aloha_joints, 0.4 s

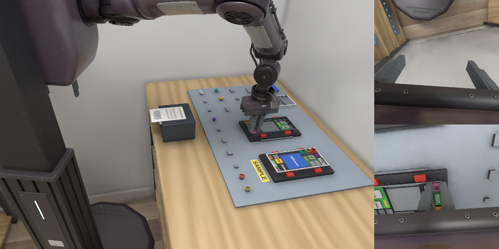R joints 67 121 -105 101 -54 5 53, 141 -614 44, 0 0 -100, -28 96 0, 12. L joints -28 -5 -12 133 -30 -109 37, 281 122 51, 0 0 -100, 0 100 0, 110. Torso joints 786. Base. Camera -590 -437 588, 80 6 -60, 9 -100 2
[-0.490, -0.083, -0.204, 2.330, -0.531, -1.904, 0.649, 1.00, 1.169, 2.112, -1.834, 1.755, -0.938, 0.092, 0.929, 0.11, 0.786, 0.000, 0.000, 0.000]

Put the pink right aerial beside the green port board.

[-0.490, -0.083, -0.204, 2.330, -0.531, -1.904, 0.650, 1.00, 1.168, 2.111, -1.834, 1.754, -0.938, 0.093, 0.929, 0.27, 0.786, 0.000, 0.000, 0.000]
